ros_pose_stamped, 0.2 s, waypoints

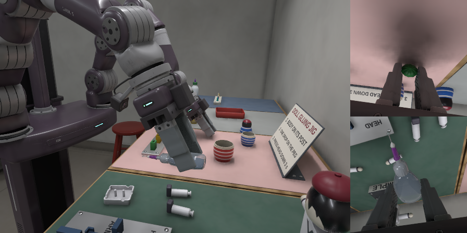R 637 -192 147, 46 8 -89, -17 98 -1, 38. L 525 246 23, 61 8 -79, -12 99 0, 23. Base. Camera 778 -509 324, -45 84 -30, 88 47 1
right_pose: {position: {x: 0.6366, y: -0.1921, z: 0.1471}, orientation: {x: -0.086, y: 0.967, z: 0.019, w: 0.239}}
right_gripper: {position: 0.0380}
left_pose: {position: {x: 0.5247, y: 0.2455, z: 0.0232}, orientation: {x: -0.059, y: 0.943, z: 0.020, w: 0.327}}
left_gripper: {position: 0.0231}
base: {forward: 0.0000, left: 0.0000, turn_left: 0.000}

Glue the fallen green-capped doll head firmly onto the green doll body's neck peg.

right_pose: {position: {x: 0.6367, y: -0.1920, z: 0.1471}, orientation: {x: -0.086, y: 0.967, z: 0.018, w: 0.239}}
right_gripper: {position: 0.0368}
left_pose: {position: {x: 0.5257, y: 0.2464, z: 0.0238}, orientation: {x: -0.061, y: 0.963, z: 0.015, w: 0.263}}
left_gripper: {position: 0.0205}
base: {forward: -0.0001, left: 0.0000, turn_left: 0.000}
